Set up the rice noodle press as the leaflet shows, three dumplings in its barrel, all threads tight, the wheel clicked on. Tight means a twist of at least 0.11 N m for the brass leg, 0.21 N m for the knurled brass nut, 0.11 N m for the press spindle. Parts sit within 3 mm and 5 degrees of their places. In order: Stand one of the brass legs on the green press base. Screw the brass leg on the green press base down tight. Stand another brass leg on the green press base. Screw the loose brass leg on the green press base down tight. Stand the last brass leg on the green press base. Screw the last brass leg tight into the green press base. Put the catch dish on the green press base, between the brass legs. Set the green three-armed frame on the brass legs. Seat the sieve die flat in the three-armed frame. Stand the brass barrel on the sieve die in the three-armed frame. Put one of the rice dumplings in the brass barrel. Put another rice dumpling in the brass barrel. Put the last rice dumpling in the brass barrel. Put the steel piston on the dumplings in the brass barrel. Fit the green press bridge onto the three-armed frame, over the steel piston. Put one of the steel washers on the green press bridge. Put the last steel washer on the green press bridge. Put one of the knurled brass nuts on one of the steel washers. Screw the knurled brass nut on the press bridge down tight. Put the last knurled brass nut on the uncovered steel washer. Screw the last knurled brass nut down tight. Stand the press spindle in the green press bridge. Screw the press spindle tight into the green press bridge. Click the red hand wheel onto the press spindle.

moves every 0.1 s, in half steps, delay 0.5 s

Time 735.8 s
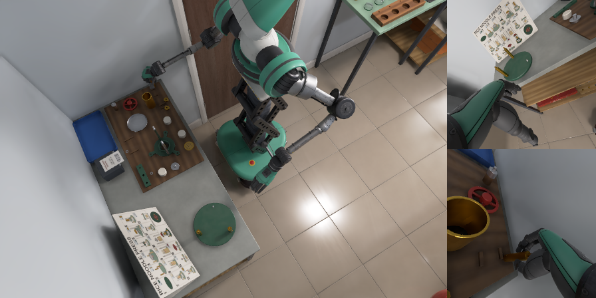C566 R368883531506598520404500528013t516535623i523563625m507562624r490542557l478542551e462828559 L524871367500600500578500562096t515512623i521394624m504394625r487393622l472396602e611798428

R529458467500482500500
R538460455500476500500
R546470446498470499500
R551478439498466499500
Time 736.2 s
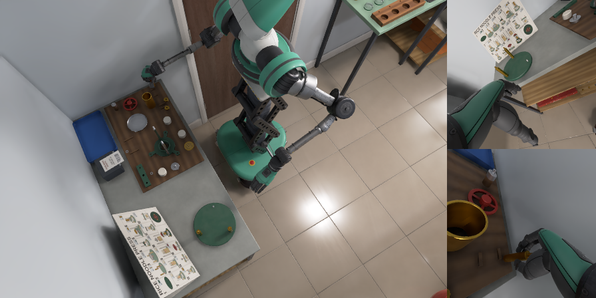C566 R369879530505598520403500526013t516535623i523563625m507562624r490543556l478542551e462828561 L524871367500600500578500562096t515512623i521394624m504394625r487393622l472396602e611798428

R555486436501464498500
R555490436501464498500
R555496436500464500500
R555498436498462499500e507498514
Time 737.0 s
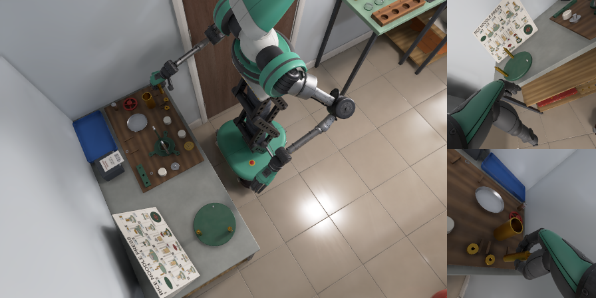C566 R389869507496598521402500482013t516535623i523563625m507562624r490543556l478542551e470829567 L524871367500600500578500562096t515512623i521394624m504394625r487393622l472396602e611798427

R554498438499464497500
R555498436498464499500
R555498436500464500500
R556500439500464500500
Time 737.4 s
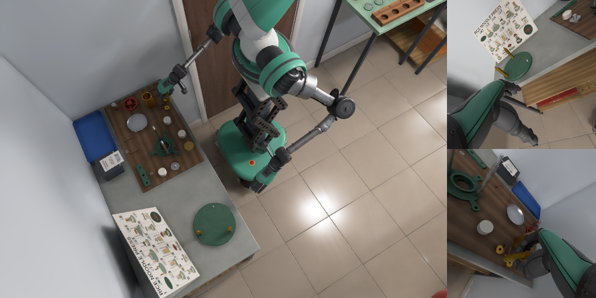C566 R400869493490598519411499455013t516535623i523563625m507562624r490543556l478542551e471828569 L524871367500600500578500562096t515512623i521394624m504394625r487393622l472396602e611798428

R554500438498464499500
R553498440498466499500
R548498446499468497500
R541498454500472500500
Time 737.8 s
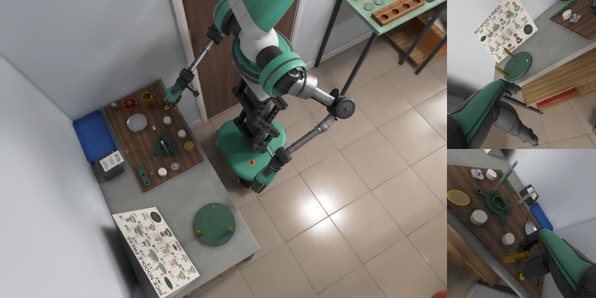C566 R412869479486598516426500432013t516535623i523563625m507562624r490543556l478542551e470829567 L524871367500600500578500562096t515512623i521394624m504394625r487393622l472396602e611798428

R530500465500480500500
R521500476498486499500
R512498488
hold
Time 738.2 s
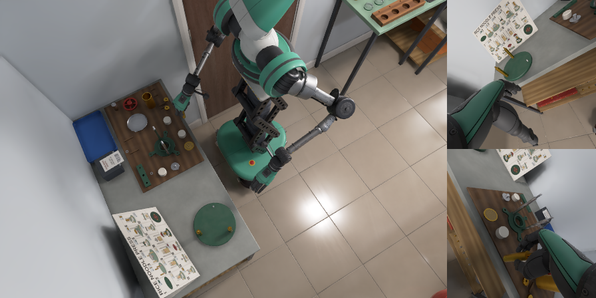C566 R423869466482598511446500416013t516535623i523563625m507562624r490543556l478542551e469830563 L524871367500600500578500562096t515512623i521394624m504394625r487393622l472396602e611798428

hold
hold
hold
hold
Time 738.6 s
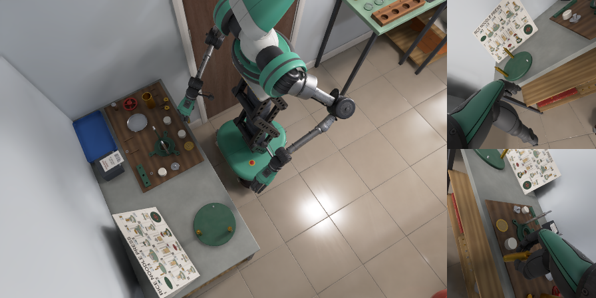C566 R428869460481598509456500410013t516535623i523563625m507562624r490543556l478542551e468831560 L524871367500600500578500562096t515512623i521394624m504394625r487393622l472396602e611798428

R499500502
hold
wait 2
B501502501
B504508505
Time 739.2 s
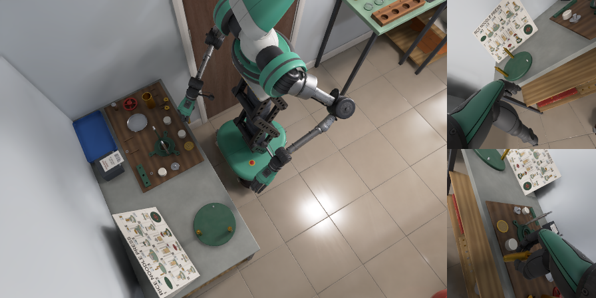C566 R428869461481598509456500410013t516535623i523563625m507562624r490543556l478542551e468831560 L524871367500600500578500562096t515512623i521394624m504394625r487393622l472396602e611798428

B509517510
R500498494 B513527515
B517535520
B521542525
B524549529
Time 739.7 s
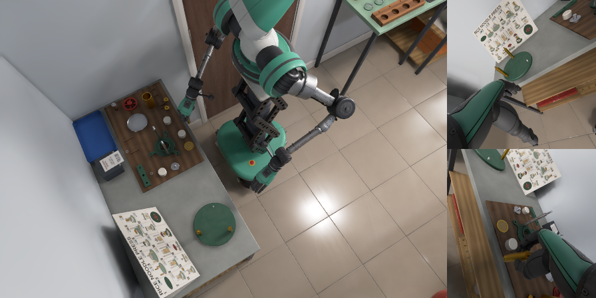C566 R428869460481598508456499410013t516535623i523563625m507562624r490543556l478542551e468831558 L524871367500600499578500562096t515512623i521394624m504394625r487393622l472396602e611798426

B526554532
B528557534
B529560536
B529562536
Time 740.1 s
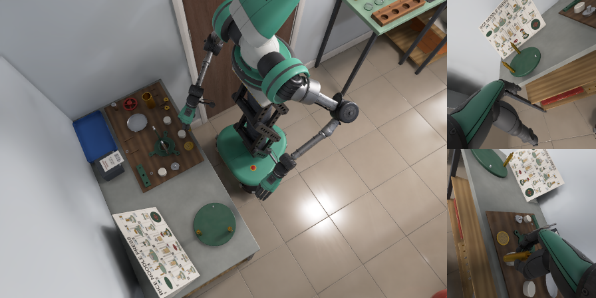C566 R431869441481598507461499408013t516535623i523563625m507562624r490543556l478542551e465831539 L531871353500600499575500566096t515512623i521394624m504394625r487393622l472396602e616799416

B529561535
B528558534
B527554533
B525550530
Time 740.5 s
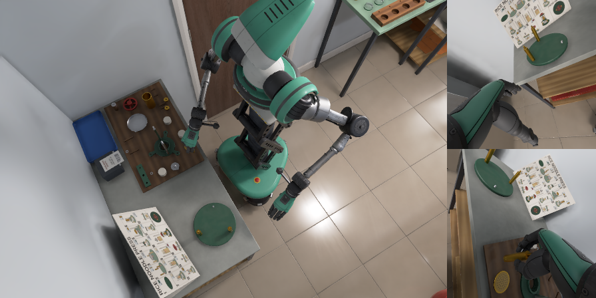C566 R438869406480598506470499404013t516535623i523563625m507562624r490543556l478542551e462831505 L547871328500600499568500573096t515512623i521394624m504394625r487393622l472396602e625798398

B521544526
B518536521
B514527516
B510519511
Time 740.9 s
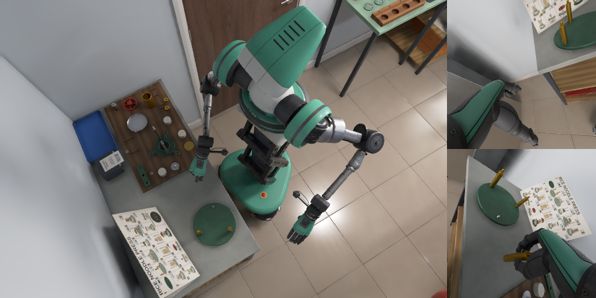C566 R450869368480598504481500402013t516535623i523563625m507562624r490543556l478542551e464831471 L567871302500600500560500580096t515512623i521394624m504394625r487393622l472396602e637798381

B505510506
hold
hold
hold
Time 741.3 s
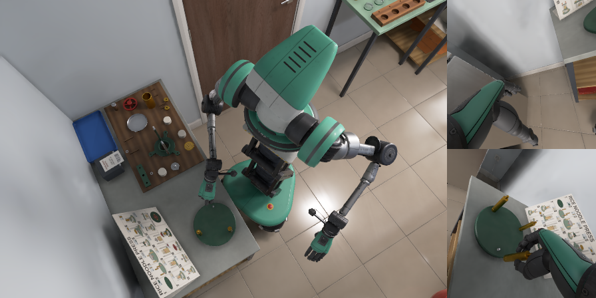C566 R461869342479598503488500401013t516535623i523563625m507562624r490543556l478542551e466831449 L582872286500600500554500584096t515512623i521394624m504394625r487393622l472396602e645798371

hold
hold
hold
hold
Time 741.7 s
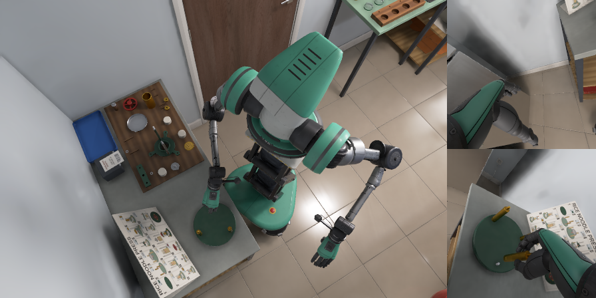C566 R463869338479598502489500401013t516535623i523563625m507562624r490543556l478542551e467831445 L585871283500600500552500585096t515512623i521394624m504394625r487393622l472396602e646798369

hold
hold
hold
hold
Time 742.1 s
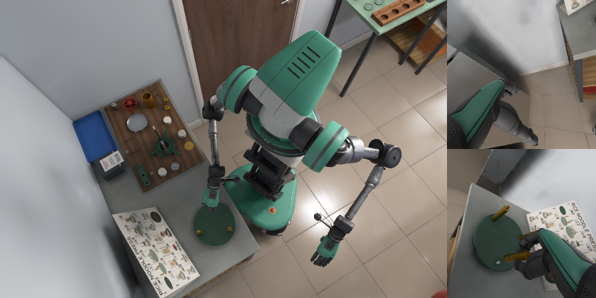C566 R463869338479598502489500401013t516535623i523563625m507562624r490543556l478542551e467831446 L585871283500600500552500585096t515512623i521394624m504394625r487393622l472396602e646798369

hold
hold
R500502504
R500508506
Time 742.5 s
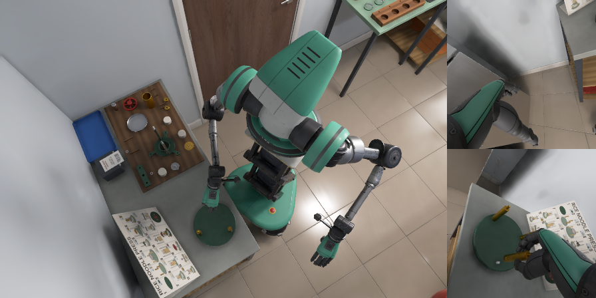C566 R463869338479598502489500401013t516535623i523563625m507562624r490543556l478542551e467831446 L585871283500600500552500585096t515512623i521394624m504394625r487393622l472396602e646798369

R501514509
R501516509
R501514507
R500510506
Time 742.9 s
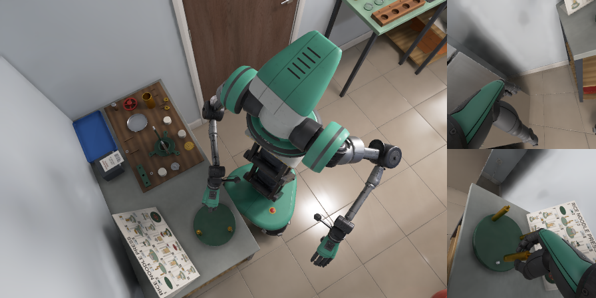C566 R463869338479598502489500401013t516535623i523563625m507562624r490543556l478542551e467831446 L585871283500600500552500585096t515512623i521394624m504394625r487393622l472396602e646798369

hold
R499500502
hold
hold
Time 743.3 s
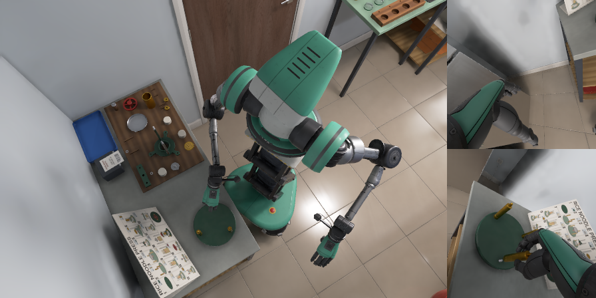C566 R463873340479598502489500401013t516535623i523563625m507562624r490543556l478542551e467831448 L585871283500600500552500585096t515512623i521394624m504394625r487393622l472396602e646798369

hold
hold
hold
R502502501
R502508501
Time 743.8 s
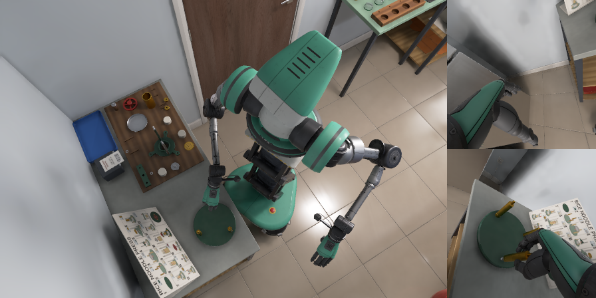C566 R463874341479598502489500401013t516535623i523563625m507562624r490543556l478542551e467830449 L585871283500600500552500585096t515512623i521394624m504394625r487393622l472396602e646798369

R500512500
R498510499
R498508499
R498508499
R500506500
R500504500
hold
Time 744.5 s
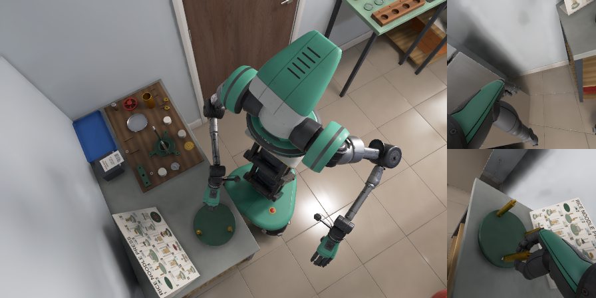C566 R463876341479598502489500401013t516535623i523563625m507562624r490543556l478542551e468831449 L585871283500600500552500585096t515512623i521394624m504394625r487393622l472396602e646798369

hold
hold
hold
hold
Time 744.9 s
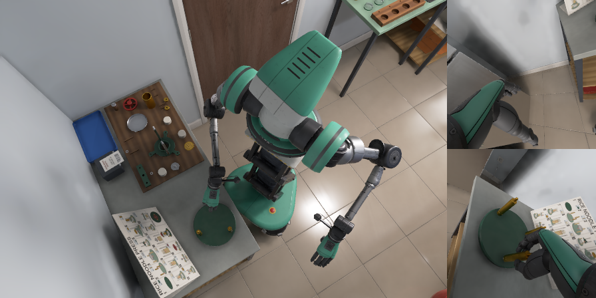C566 R463878340479598502489500401013t516535623i523563625m507562624r490543556l478542551e468831449 L585871283500600500552500585096t515512623i521394624m504394625r487393622l472396602e646798369

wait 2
R501500498
R501502498500502500500t501511497i500494499
R503502499500512500500t501510497m499494499
R503500499500522500500
R501498498500528500500t501511497
R503496497499532502500m500493498
R503496497499534502500
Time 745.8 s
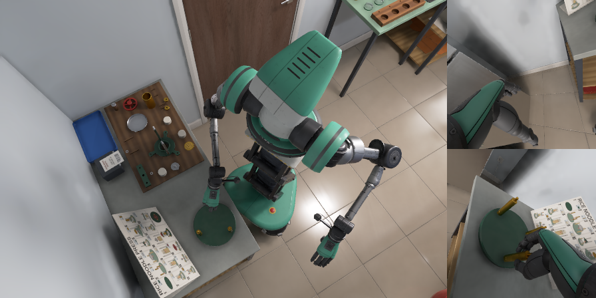C566 R463879340479598502489500401013t516535623i523563625m507562624r490543556l478542551e468831448 L585871283500600500552500585096t515512623i521394624m504394625r487393622l472396602e646798369

R503498497500536500500
R503498497500536500500t502513496i499494498
R503498497499534502500
R503498497501534503500
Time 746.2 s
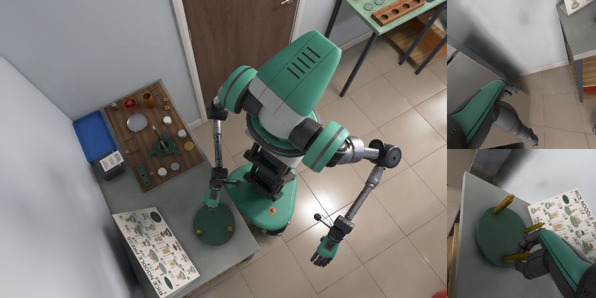C566 R463879340480598505472500404013t516534623i524562625m506562625r490543556l478542551e475834446 L585871283500600500552500585096t515512623i521394624m504394625r487393622l472396602e646798369

R502498496502534501500e513504469
R502498496500534500500e495500470
R502498496500536500500e491500468
R502496496500536500500e492498466
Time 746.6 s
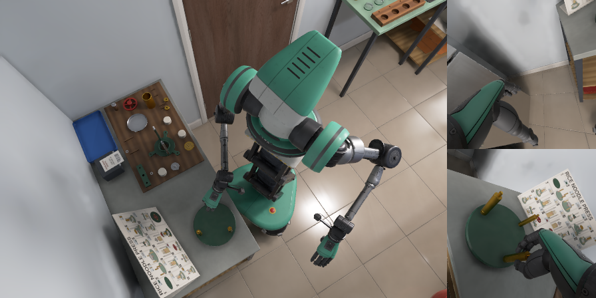C566 R463879340482598510448499415012t515534624i525562625m506562626r490543556l478542551e484837441 L585871283500600500552500585096t515512623i521394624m504394625r487393622l472396602e646798369

R502498496500534500500e492498466
R502498496500534500500e493496465
R502496496499534502500
R500496496500536500500
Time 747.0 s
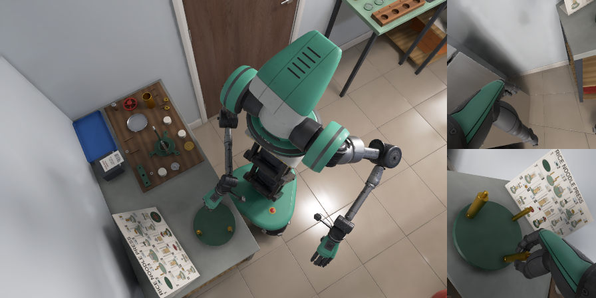C566 R463879340485598515428499431012t515535624i525561625m506562626r490543556l478542551e485837435 L585871283500600500552500585096t515512623i521394624m504394625r487393622l472396602e646798369

R500496496500536500500t504513496i498495499m500492497
R502496496502534501500
R502496496502534501500
R500496496499532502500
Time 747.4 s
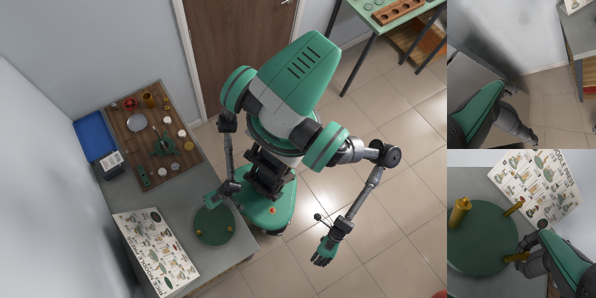C566 R463879340490598518412499452012t515535624i525561625m506562626r490543556l478542551e484837428 L585871283500600500552500585096t515512623i521394624m504394625r487393622l472396602e646798369

R500498496499526502500t502509497i499495498m500494497
R502498496500516500500t500503499i500498499m500498499
Rt500499500i500501500m500501500
R501498498t500499500i500502500m500501500
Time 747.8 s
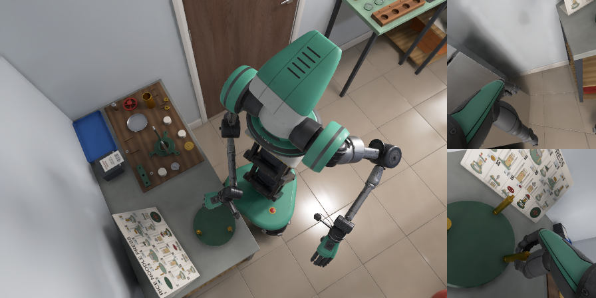C566 R463879340495598520403500477012t516535624i524562625m506562626r490543556l478542551e489837421 L585871283500600500552500585096t515512623i521394624m504394625r487393622l472396602e646798369

Rt500498500i500502500m500502500
Rt500498500i500503500m500502500
Rt500496500i500503500m500503499
Ri500501500m500503499
